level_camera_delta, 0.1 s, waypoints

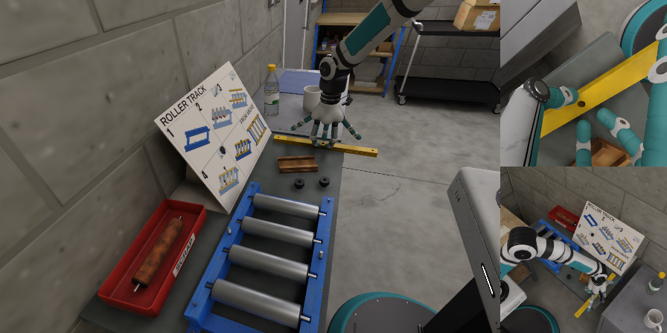R 228 499 735, 0 100 0, -33 0 -95, 32, tips 0 -23 145, 110 -36 131, 14 20 145, -14 20 145, -113 -37 129. Base. Camera 527, -3 63 77, 100 5 0

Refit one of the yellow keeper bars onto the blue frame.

R501509500501500500504t500497502i503499497m501502501r499502501l500500499 B500500500
